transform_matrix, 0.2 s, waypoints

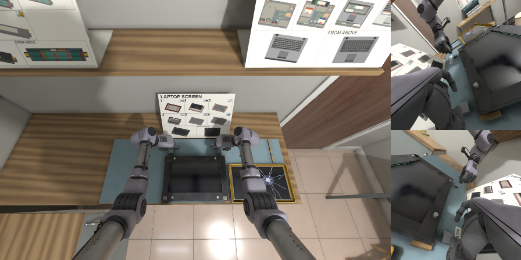R 514 -143 52, 0 7 -100, 19 98 7, 19, tips 15 22 108, 23 70 110, 5 43 74, -11 40 66, -27 37 59. L 512 148 52, 0 -7 -100, -19 98 -7, 19, tips 16 -23 108, 23 -70 109, 5 -43 74, -11 -40 66, -27 -37 59. Base. Head 0 64. Camera 222 0 917, 44 0 -90, 0 -100 0
right matrix: -0.981 0.194 0.001 0.514 0.194 0.978 0.071 -0.143 0.013 0.070 -0.997 0.052; gripper: 0.019; thumb: 0.015 0.022 0.108; index: 0.023 0.070 0.110; middle: 0.005 0.043 0.074; ring: -0.011 0.040 0.066; little: -0.027 0.037 0.059
left matrix: -0.981 -0.195 0.001 0.512 -0.195 0.978 -0.071 0.148 0.012 -0.070 -0.997 0.052; gripper: 0.019; thumb: 0.016 -0.023 0.108; index: 0.023 -0.070 0.109; middle: 0.005 -0.043 0.074; ring: -0.011 -0.040 0.066; little: -0.027 -0.037 0.059
base: 0.000 0.000 0.000
head: 0.001 1.121

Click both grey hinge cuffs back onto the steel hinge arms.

right matrix: -0.981 0.192 0.003 0.514 0.191 0.979 0.071 -0.146 0.011 0.070 -0.997 0.050; ring: -0.012 0.040 0.066; little: -0.027 0.037 0.058
left matrix: -0.981 -0.192 0.004 0.515 -0.192 0.979 -0.071 0.150 0.009 -0.071 -0.997 0.051; thumb: 0.016 -0.022 0.108; ring: -0.012 -0.040 0.066; little: -0.027 -0.037 0.058
